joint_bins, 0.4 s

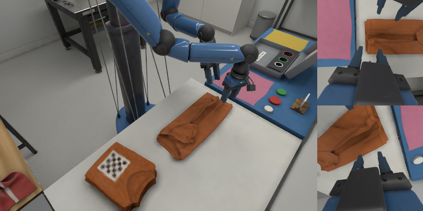R joints -35 32 62 -3 -97 -126, 520 77 110, -1 -7 -100, 33 94 -7, 44. L joints -16 -20 121 -3 -74 7, 402 132 114, 46 -9 -89, -16 -99 2, 44. Torso joints 776. Base. Camera 720 -577 738, -47 47 -75, 71 70 0

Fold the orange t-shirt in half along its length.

112 150 88 123 143 92 120 129 122 129 127 140 156 118 128 128 128 128
